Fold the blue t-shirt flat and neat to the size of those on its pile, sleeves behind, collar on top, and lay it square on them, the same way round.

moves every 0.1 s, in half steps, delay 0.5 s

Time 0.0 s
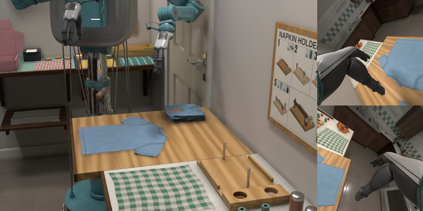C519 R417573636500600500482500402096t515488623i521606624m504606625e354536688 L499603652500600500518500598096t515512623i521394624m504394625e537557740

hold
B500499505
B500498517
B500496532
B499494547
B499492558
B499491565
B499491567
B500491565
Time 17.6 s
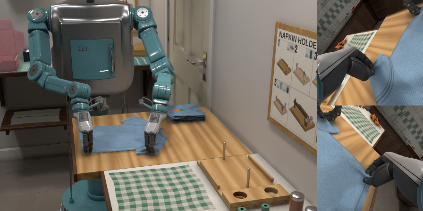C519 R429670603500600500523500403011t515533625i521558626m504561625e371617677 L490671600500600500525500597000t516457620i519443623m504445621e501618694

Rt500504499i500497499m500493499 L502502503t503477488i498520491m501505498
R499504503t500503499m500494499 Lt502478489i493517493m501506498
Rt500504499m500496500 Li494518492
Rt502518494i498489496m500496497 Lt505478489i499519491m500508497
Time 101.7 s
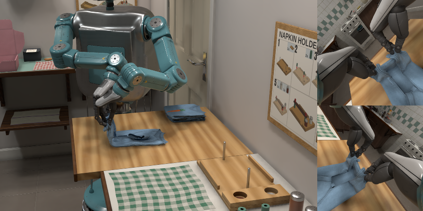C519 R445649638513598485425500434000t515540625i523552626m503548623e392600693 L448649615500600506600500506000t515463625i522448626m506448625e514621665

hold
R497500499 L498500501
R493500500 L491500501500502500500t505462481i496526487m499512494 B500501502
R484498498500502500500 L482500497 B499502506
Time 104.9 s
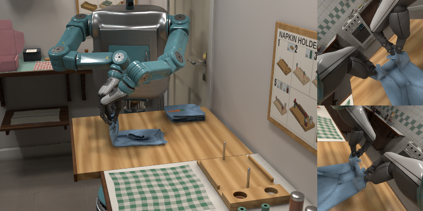C519 R448648638514598485427500432000t515540625i523552626m503548623e391602685 L452648616500600505600500509000t515463625i522448626m505448625e510604674

R529496505497498499500 L529496505
R532496506497496499500 L531496504
R535498506 L534498504499498503500
R537500505498498501500 L537500505
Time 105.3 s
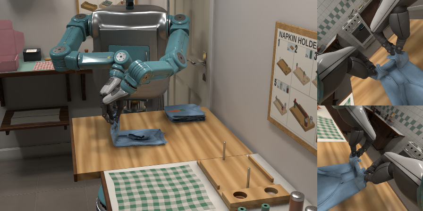C519 R452647639514598485427500431000t515540625i523552626m503548623e393602684 L455647616500600505600500509000t515463625i522448626m505448625e514606674

R539502506498498501500 L538502504499500503500
R539504506497498502500 L538506504499500503500
R539510506497498502500e538498500 L539510506498498504500
R539514506497496502500 L539514506498498504500
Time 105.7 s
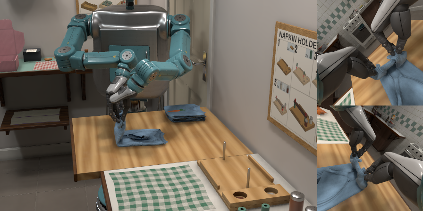C519 R458646640515598483429499430000t515540625i523552626m503548623e399602684 L461646617498600505599501511000t515463625i522448626m505448625e520610675

R539516506497496502500 L539518506499498506500
R537518505497498502500 L535518503499498506500
R534520504495498503500 L531520504499498506500
R529520505 L528522503
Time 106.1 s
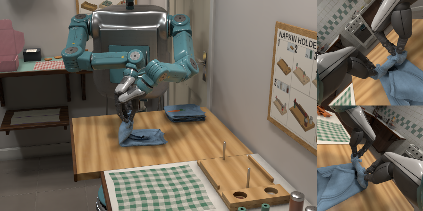C519 R467647641513597482430496429000t515540625i523552626m503548623e407602684 L469647618496600504599504511000t515463625i522448626m505448625e528614677

R527524504497498502500 L525524503499498503500
R523526502496498500500 L523524502499498503500
R520526501496498500500 L521524503500498504500
R516524502496498500500 L518526503
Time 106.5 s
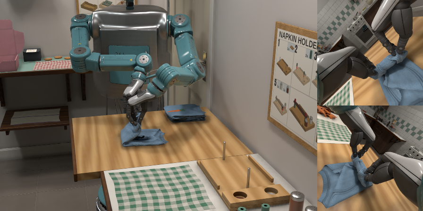C519 R474651642512597479431493428000t515540625i523552626m503548623e415604685 L477651619492600503599508513000t515463625i522448626m505448625e534618680

R514522503497498502500 L514524500499500503500
R511520502 L510518501m500512493
R507512500 L506512501498498501500
hold
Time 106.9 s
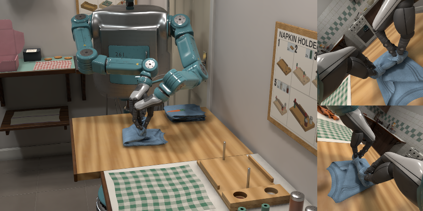C519 R479656642511597477432490427000t515540625i523552626m503548623e420606687 L482656619489599502598510514000t515463625i522448626m505448625e537621683

Lt505462481i496527486m503510495
hold
hold
hold
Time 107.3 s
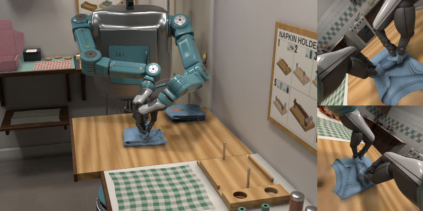C519 R482660643510596475433488427000t515540625i523552626m503548623e423608689 L484660620488599502598512515000t515462625i522448626m502450624e539623685

hold
hold
hold
hold
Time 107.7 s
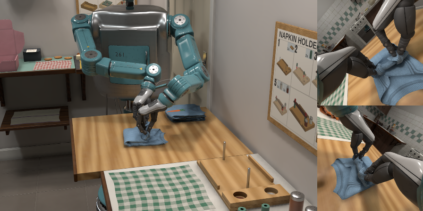C519 R482660643510596475433488427000t515540625i523552626m503548623e423608689 L484660620488599501598512515000t516462625i523448626m508450625e539623685

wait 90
R501504502 L502504499502500499500
R503508501502498496500 L503508501502500496500
R503512501504498495500 L503512501501502494500
R502514499506498494500 L503514501500502493500
R502512499505498497500 L502512499500500493500
R503510498505498497500 L502510499501500494500
R503506501 L500506500501500497500
hold
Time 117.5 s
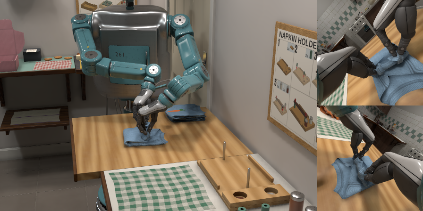C519 R482661643512596476433490426000t515540625i523552626m503548623e423609689 L484661620490599502598510515000t517462625i523448626m508450625e538623684

hold
hold
Rt504531485i496477489m501497498 Lt503467484i496522489m497508495
Rt501509495i499500499m500511501 Lt500489494i498503497m497494499
